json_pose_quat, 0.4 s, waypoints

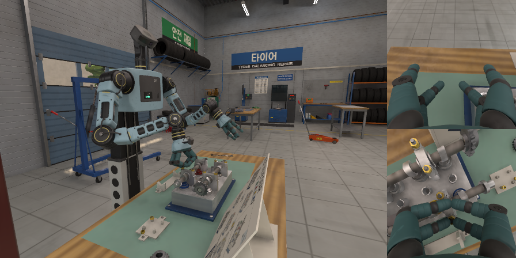R 441 -222 146, 29 -13 -95, -43 -90 0, 0, tips 19 -7 108, 19 7 109, -19 10 109, -19 -10 109. L 592 115 245, 70 3 -71, 2 -100 -2, 112, tips 19 66 131, 19 -66 131, -19 -22 132, -19 23 131. Base. Camera 806 -949 463, -40 90 -17, 91 41 -1
{"right": {"position": [0.441, -0.222, 0.146], "rotation": [0.034, 0.963, -0.217, 0.158], "gripper": 0.000, "thumb": [0.019, -0.007, 0.108], "index": [0.019, 0.007, 0.109], "middle": [-0.019, 0.010, 0.109], "ring": [-0.019, -0.010, 0.109]}, "left": {"position": [0.592, 0.115, 0.245], "rotation": [0.013, -0.925, -0.008, -0.381], "gripper": 0.112, "thumb": [0.019, 0.066, 0.131], "index": [0.019, -0.066, 0.131], "middle": [-0.019, -0.022, 0.132], "ring": [-0.019, 0.023, 0.131]}, "base": [0.000, 0.000, 0.000]}

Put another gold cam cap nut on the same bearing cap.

{"right": {"position": [0.445, -0.216, 0.148], "rotation": [0.009, 0.983, -0.060, 0.173], "gripper": 0.014, "thumb": [0.019, -0.015, 0.109], "index": [0.019, 0.014, 0.109], "middle": [-0.019, 0.014, 0.109], "ring": [-0.019, -0.015, 0.109]}, "left": {"position": [0.593, 0.114, 0.245], "rotation": [0.013, -0.924, -0.008, -0.381], "thumb": [0.019, 0.066, 0.130]}}
